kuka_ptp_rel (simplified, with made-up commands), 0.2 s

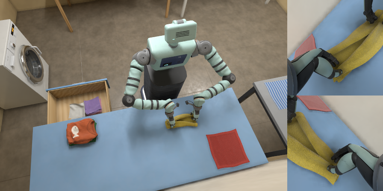R joints 69 45 -79 111 59 -87 117, 482 -80 824, -6 7 -100, 100 0 -6, 20, tips 13 23 104, 18 54 105, 4 56 105. L joints 59 46 -66 111 67 -93 107, 464 99 820, -18 -7 -98, -98 1 18, 18, tips 13 -25 104, 18 -54 105, 3 -57 105. Torso joints 237. Base. Camera 808 -386 2147, -42 10 -90, 22 98 0

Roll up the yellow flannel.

R: PTP_REL {A1 -0.59, A2 -0.22, A3 -0.25, A4 0.14, A5 -1.51, A6 -0.09, A7 0.57}
R: GRIP(12.5)
R: SET_thumb({thumb_x 0.1, thumb_y 2.1, thumb_z -0.1})
R: SET_index({index_x 0.0, index_y -1.2, index_z -0.2})
R: SET_middle({middle_x 0.0, middle_y -1.0, middle_z -0.9})
L: PTP_REL {A1 -0.04, A2 -0.07, A3 -0.01, A4 -0.42, A5 0.60, A6 0.18, A7 -0.38}
L: GRIP(22.8)
L: SET_thumb({thumb_x -1.0, thumb_y 8.9, thumb_z 1.9})
L: SET_index({index_x 0.0, index_y -6.5, index_z 1.0})
L: SET_middle({middle_x -0.2, middle_y -1.8, middle_z 0.0})
